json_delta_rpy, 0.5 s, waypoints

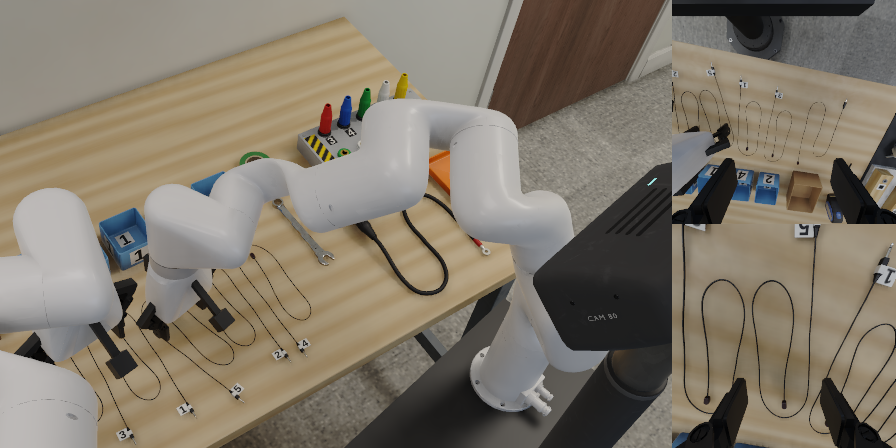R 474 42 49, 0 0 -100, -9 100 0, 72. L 421 232 230, 0 0 -100, 0 100 0, 89. Camera -112 459 1193, 38 -50 -78, -71 -70 11

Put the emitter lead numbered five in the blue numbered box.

{"right": {"position": {"x": 2.2, "y": 0.5, "z": -33.2}, "rotation": {"roll": 0.0, "pitch": -0.1, "yaw": 0.0}}, "left": {"position": {"x": 0.0, "y": 0.6, "z": 0.0}}}
